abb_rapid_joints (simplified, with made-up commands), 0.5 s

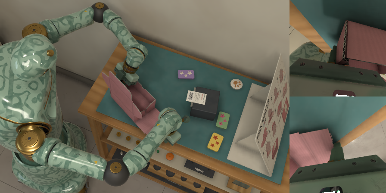R joints 106 32 -96 77 -120 102 -19, 621 -201 26, 0 0 -100, 53 -85 0, 0. L joints 100 32 -88 98 -91 101 65, 438 64 55, -49 -32 -81, 53 -85 1, 9. Torso joints 185. Base. Camera 437 -708 1358, 8 48 -87, 99 -14 1
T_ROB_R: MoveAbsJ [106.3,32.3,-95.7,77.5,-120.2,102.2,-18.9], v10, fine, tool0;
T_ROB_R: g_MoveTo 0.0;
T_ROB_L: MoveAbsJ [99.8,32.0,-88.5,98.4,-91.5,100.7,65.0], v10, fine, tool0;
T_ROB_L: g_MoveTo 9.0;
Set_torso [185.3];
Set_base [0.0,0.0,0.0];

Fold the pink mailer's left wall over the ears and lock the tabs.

T_ROB_R: MoveAbsJ [107.1,32.4,-95.6,78.4,-120.0,103.0,-18.4], v20, fine, tool0;
T_ROB_R: g_MoveTo 0.5;
T_ROB_L: MoveAbsJ [99.8,32.0,-88.4,98.5,-91.4,100.6,64.9], v10, fine, tool0;
T_ROB_L: g_MoveTo 0.0;
